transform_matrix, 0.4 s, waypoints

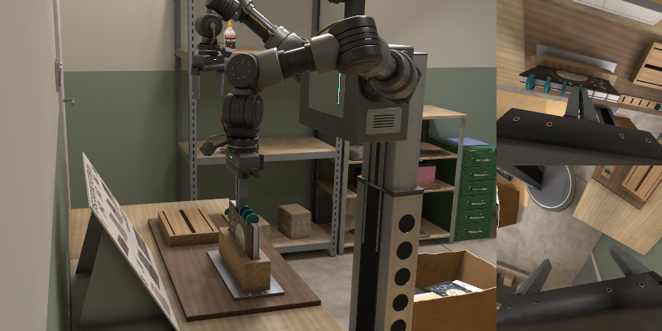R 431 -219 336, 0 0 -100, 82 57 0, 110. L 562 404 172, 0 0 -100, -10 -99 0, 4. Base. Camera 1042 1605 578, -37 -90 -24, -93 38 1
right matrix: -0.572 0.820 0.002 0.431 0.820 0.572 -0.003 -0.219 -0.003 0.000 -1.000 0.336; gripper: 0.110
left matrix: 0.995 -0.103 0.000 0.562 -0.103 -0.995 -0.003 0.404 0.000 0.003 -1.000 0.172; gripper: 0.004
base: 0.000 0.000 0.000

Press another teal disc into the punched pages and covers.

left matrix: 0.995 -0.103 0.000 0.563 -0.103 -0.995 -0.003 0.404 0.001 0.003 -1.000 0.176; gripper: 0.019
